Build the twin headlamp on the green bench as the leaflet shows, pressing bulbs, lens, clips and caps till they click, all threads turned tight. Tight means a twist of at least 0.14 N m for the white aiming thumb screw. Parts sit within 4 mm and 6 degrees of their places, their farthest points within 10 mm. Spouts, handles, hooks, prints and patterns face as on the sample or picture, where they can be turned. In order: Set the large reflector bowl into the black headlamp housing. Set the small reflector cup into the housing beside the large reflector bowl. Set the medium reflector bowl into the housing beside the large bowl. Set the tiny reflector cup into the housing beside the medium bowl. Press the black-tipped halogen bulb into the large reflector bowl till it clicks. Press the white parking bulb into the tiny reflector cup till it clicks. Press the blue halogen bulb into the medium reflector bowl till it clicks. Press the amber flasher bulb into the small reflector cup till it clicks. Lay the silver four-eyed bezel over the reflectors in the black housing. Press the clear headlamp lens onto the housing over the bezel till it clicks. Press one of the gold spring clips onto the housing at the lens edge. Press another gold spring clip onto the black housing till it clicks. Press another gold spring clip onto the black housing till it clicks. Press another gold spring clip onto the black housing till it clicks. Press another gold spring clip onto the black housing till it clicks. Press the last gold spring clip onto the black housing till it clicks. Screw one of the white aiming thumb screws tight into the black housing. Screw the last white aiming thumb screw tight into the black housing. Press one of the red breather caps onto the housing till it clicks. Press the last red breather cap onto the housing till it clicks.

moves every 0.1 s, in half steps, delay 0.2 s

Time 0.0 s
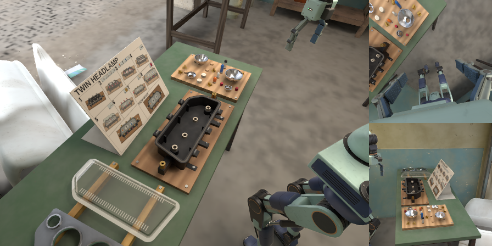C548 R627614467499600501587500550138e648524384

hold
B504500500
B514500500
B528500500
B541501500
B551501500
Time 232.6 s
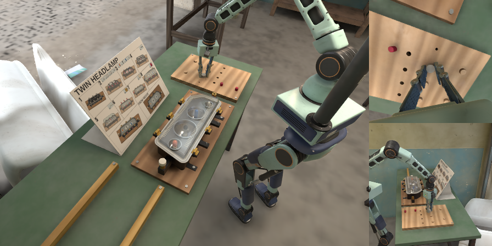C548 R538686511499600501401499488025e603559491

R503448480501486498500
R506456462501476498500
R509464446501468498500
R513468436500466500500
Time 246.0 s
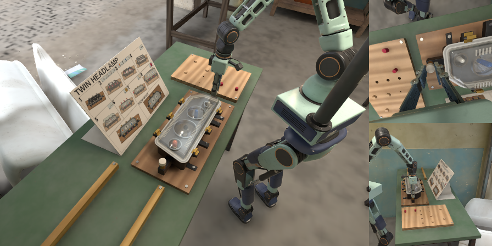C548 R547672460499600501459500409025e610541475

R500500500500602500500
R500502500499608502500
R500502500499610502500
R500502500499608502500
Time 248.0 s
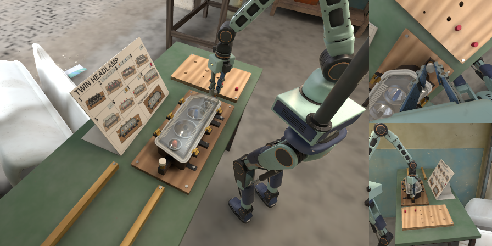C548 R547672460499600500595501531025e600534441

R502502501500610500500
R502502501500610500500
R502502501500610500500
R502502501502610501500
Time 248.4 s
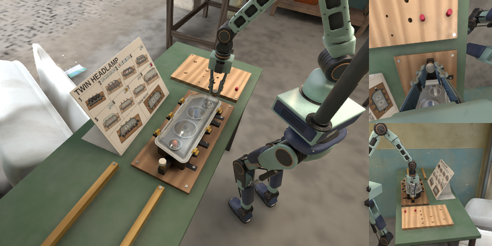C548 R547672460499600501587501451025e598535434

R502502501502608501500
R502502501500594500500
R502502501502576501500
R502502501502544501500
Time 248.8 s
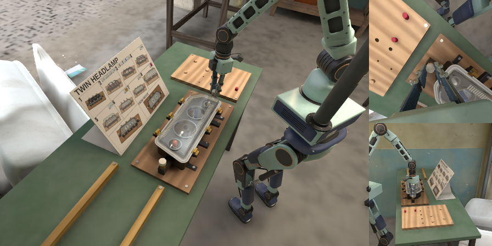C548 R547672460499600500525501403025e596536428

hold
hold
R502502501502498501511
hold
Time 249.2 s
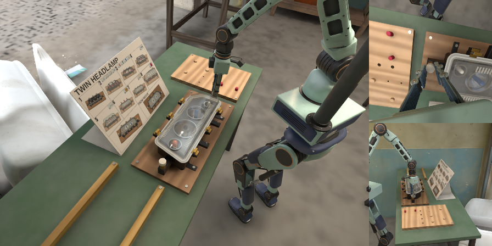C548 R547672460499600500498500400025e595537426

hold
hold
R500500500500494500500
R500500500500470500500
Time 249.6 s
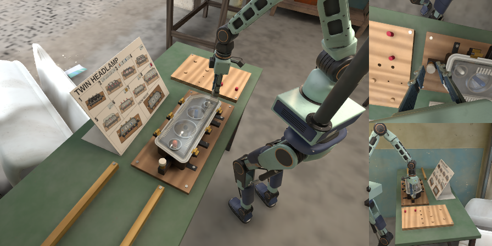C548 R547672460499600501498501400036e595537425

R500500500500442500500
R500500500500414500500
R499500502501398498500
R499500502501392498500
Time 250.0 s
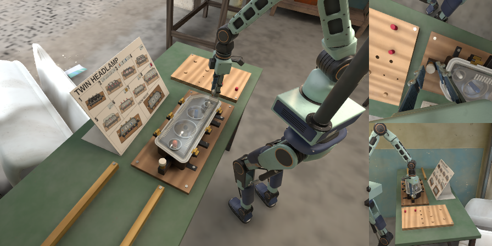C548 R547672460499600501529501404036e596536429

R498500499500390500500
R500500500500390500500
R500500500501390498500
R500500500501390498500
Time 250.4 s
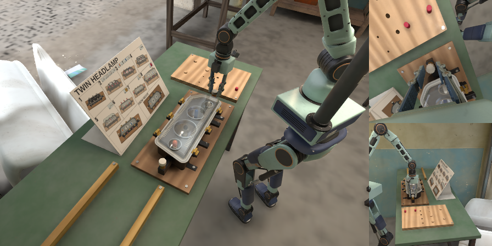C548 R547672460499600501589502454036e598535436

R500500500498390499500
R500500500498390499500e507498526
R500498500500390500500
R499498497500388500500
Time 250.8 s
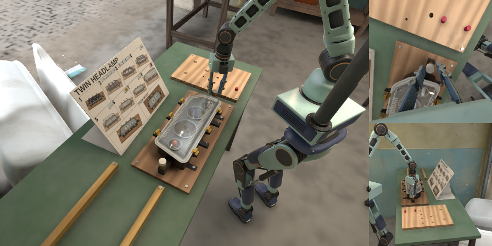C548 R547673460499600501594501534036e600534442

R500500500501392498500
R500502500501390498500
R500500500500388500500
R500500500500388500500
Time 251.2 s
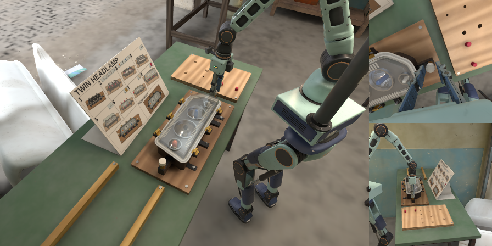C548 R547672460499600501539499592036e602534448

R500500500500390500500
R500500500501390498500
R500500500501390498500
R500500500500390500500
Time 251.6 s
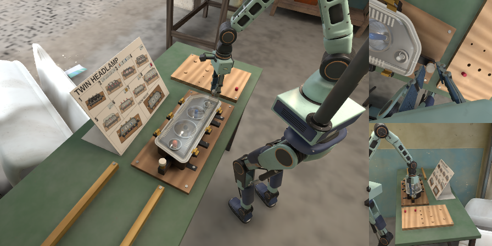C548 R547672460499600501458499591036e604535455

R500500500500390500500
R500500500501392498500
R500500500501390498500
R500500500500390500500
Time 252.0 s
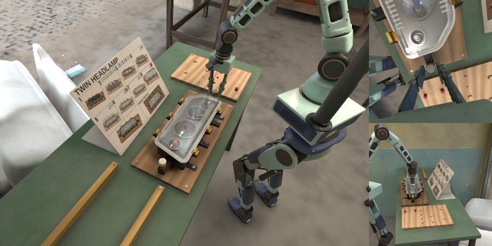C548 R547672460499600501405498530036e606537462

R500500500500388500500
R500502500500388500500
R498500499500394500500
R500500500501406498500
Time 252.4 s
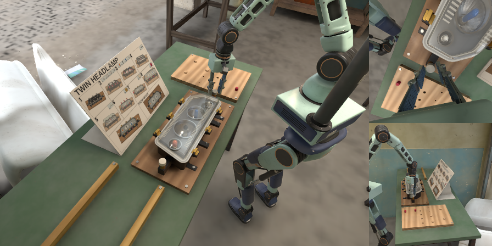C548 R547672460499600501419500442036e608539471

R500500500501426498500
R500500500500458500500
hold
R501500498500498500500
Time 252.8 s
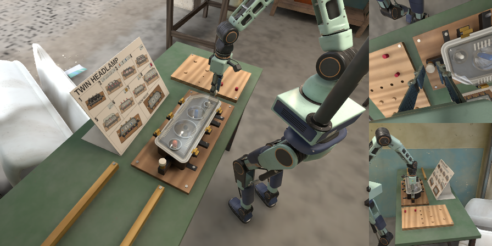C548 R547672460499600501459501409036e610542476

R500500500500500500475
hold
R500500500
hold
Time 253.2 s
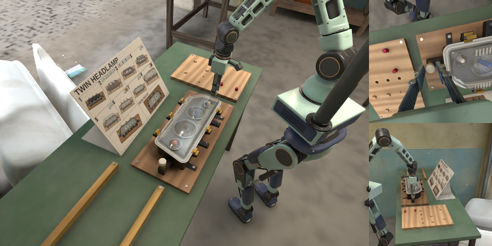C548 R547672460499600501461501408034e610542476

hold
hold
hold
hold
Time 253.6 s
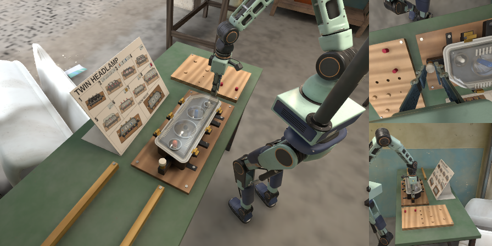C548 R547672460499600501461501408025e610542476

hold
hold
R500500500500530500500
R500500500500562500500
R500502500500588500500
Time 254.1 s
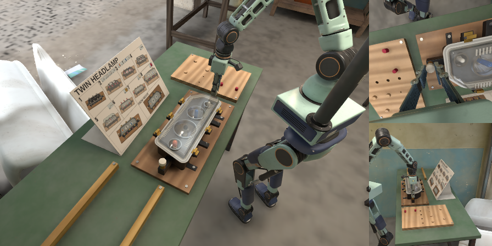C548 R547672460499600501459501409025e609542475

R500502500499602502500
R500502500499606502500
R500502500499610502500
R500502500499612502500
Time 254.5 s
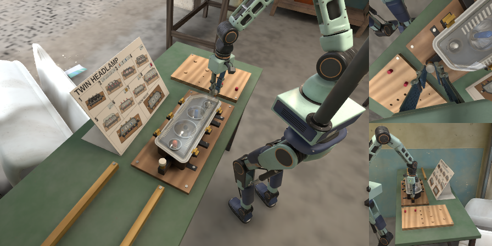C548 R547672460499600501411500454025e607539468

R500502500499610502500
R502502501499610502500
R502502501501610503500
R502502501501610503500
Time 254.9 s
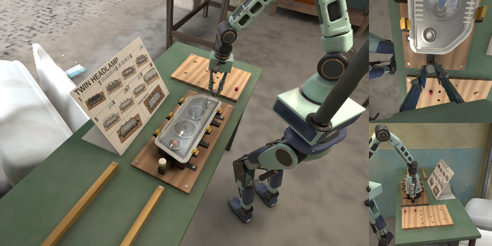C548 R547672460500600501406500534025e605536461

R502502501501610503500
R502502501501610503500
R502502501501610503500
R502502501502610501500
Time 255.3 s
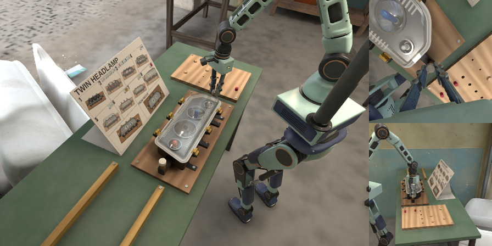C548 R547672460500600500472500596025e603535454

R502502501502612501500
R502502501502612501500
R502502501502610501500
R502502501502610501500
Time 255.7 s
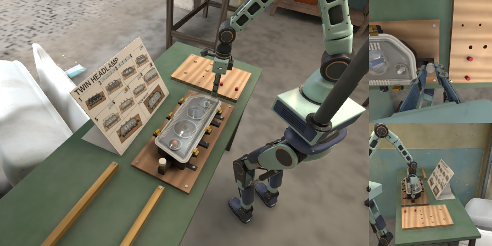C548 R547672460499600500542501591025e602534448

R502502501502610501500
R502502501500610500500
R502502501500610500500
R502502501500610500500
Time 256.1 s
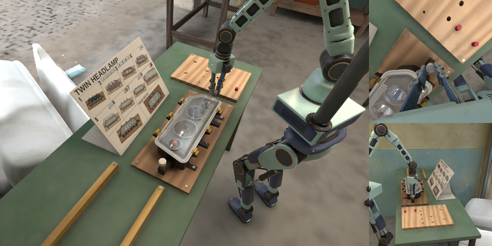C548 R547672460498600500595501530025e600534441

R502502501500610500500
R502502501500610500500e487506461
R502502501500610500500
R502502501500610500500
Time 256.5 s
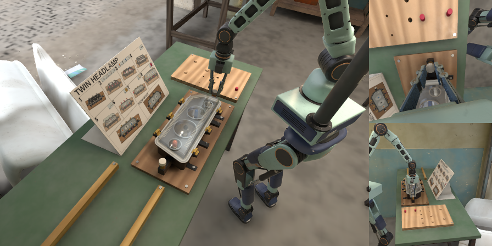C548 R547672460499600501587501451025e598535434

R502502501500608500500
R502502501500594500500
R502502501500576500500
R502502501500542500500
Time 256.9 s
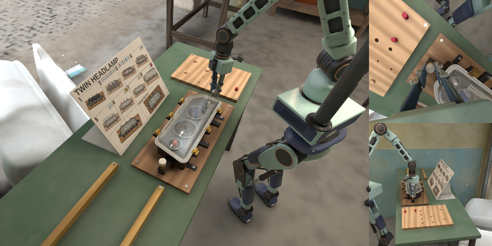C548 R547672460499600501525501403025e595537427

R502502501500514500500
hold
hold
R502502501500500500511
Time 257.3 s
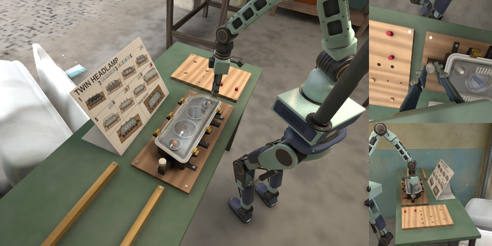C548 R547672460499600501498501400025e595537425

hold
hold
hold
R500500500500482500500
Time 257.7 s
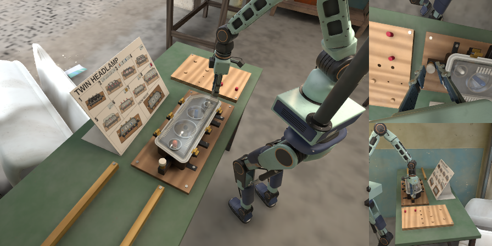C548 R547673460499600501498501400036e594537425

R500500500500454500500
R500500500500426500500
R500500500500406500500
R500500500500394500500
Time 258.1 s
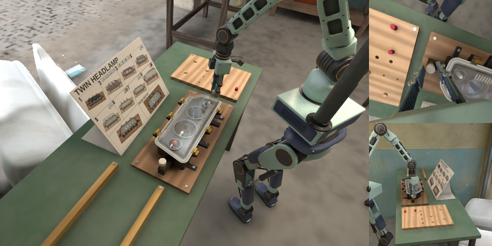C548 R547673460499600501529501404036e595536428

R500500500500390500500
R500500500500388500500
R500500500500390500500
R500500500501390498500
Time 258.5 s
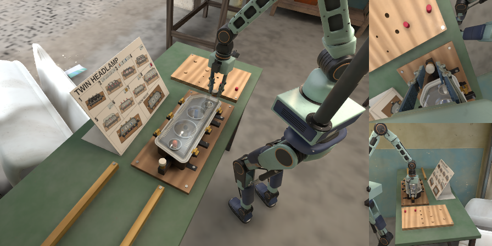C548 R547673460499600501589501455036e598535435

R500500500501390498500
R498500499500390500500
R500500500500390500500
R500498500500390500500
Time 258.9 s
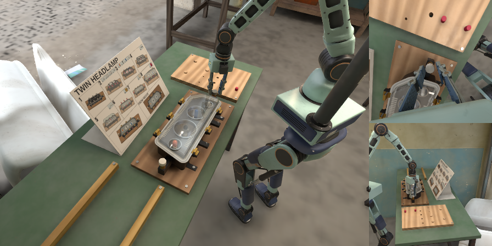C548 R547673460499600501590501544036e600534441

R500498500500390500500
R500500500501388498500
R500502500501390498500
R500500500501390498500
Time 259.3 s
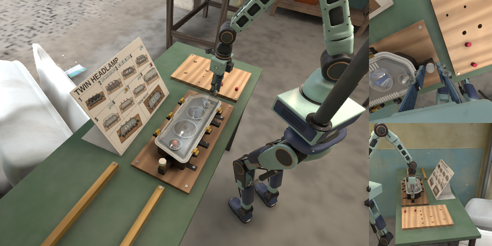C548 R547673460499600501528499596036e602534448

R500500500500390500500
R500500500498392499500
R500500500501390498500
R500500500501388498500
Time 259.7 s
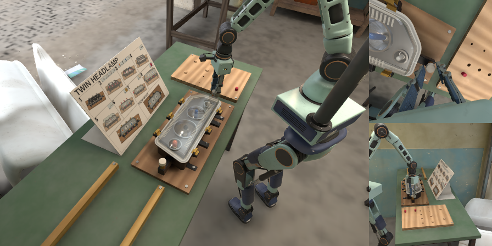C548 R547673460499600501458499591036e604535455

R501500498500390500500
R499500502500390500500
R500500500500390500500
R498500499501390498500
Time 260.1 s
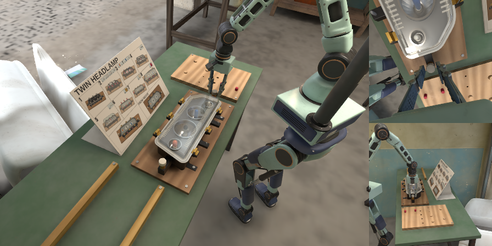C548 R547673460499600501402499520036e606536462

R500500500501392498500e508510531
R500500500500392500500
R500500500500390500500
R500500500500398500500
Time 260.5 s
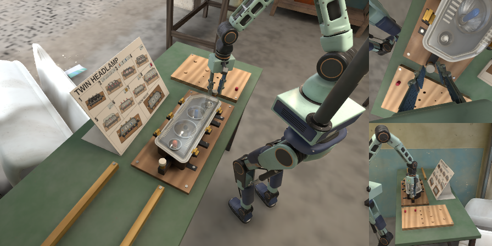C548 R547672460499600501413500451036e608539469

R500500500500414500500
R500502500500440500500
R500500500500472500500
R500500500
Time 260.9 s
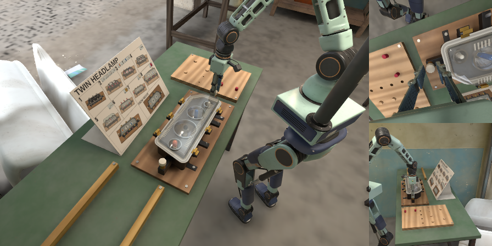C548 R547673460499600501459500409036e610542476

hold
R500500500500500500475
hold
hold
hold
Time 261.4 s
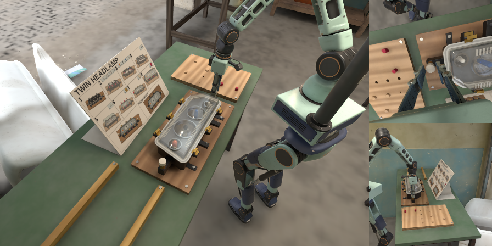C548 R547672460499600501462500408030e610542476

hold
R500500500
hold
hold
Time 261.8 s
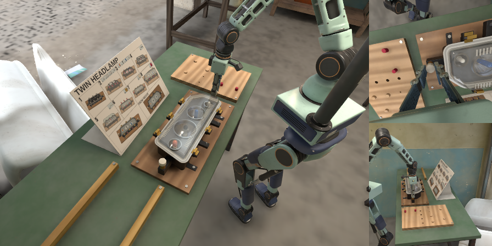C548 R547672460499600501462500408025e610542476

hold
hold
R500500500500530500500
R500500500500564500500
R500502500500588500500
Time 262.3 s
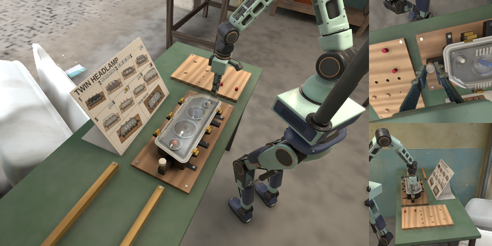C548 R547673460499600501459500409025e609542475

R500502500500602500500
R500502500499608502500
R500502500499610502500
R500502500499610502500
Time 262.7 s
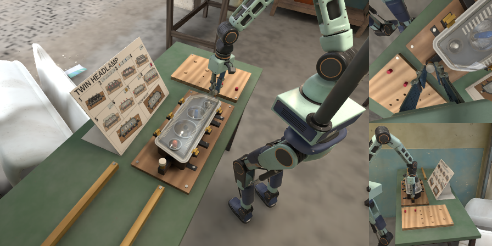C548 R547672460499600501411500455025e607538468

R500502500499604502500
R500502500499580502500
R500502500499552502500
R500502500499538502500
